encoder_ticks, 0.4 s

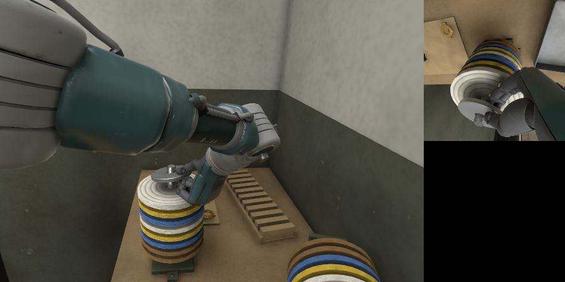R joints 83 86 -105 108 126 -72 80, 346 -247 249, -31 93 -21, 6 -20 -98, 2, tips 15 38 124, 24 56 125, 7 55 125, -10 43 56, -22 42 51. Torso joints 776. Base. Camera 135 -718 527, 48 80 -36, 86 -50 4
2996,3032,857,3273,3481,1223,2957,2,15,38,124,24,56,125,7,55,125,-10,43,56,-22,42,51,776,0,0,2048

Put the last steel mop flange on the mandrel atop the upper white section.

3015,3042,881,3380,3282,1243,3122,0,17,62,114,21,44,120,5,44,119,-10,44,56,-21,42,51,776,0,0,2048
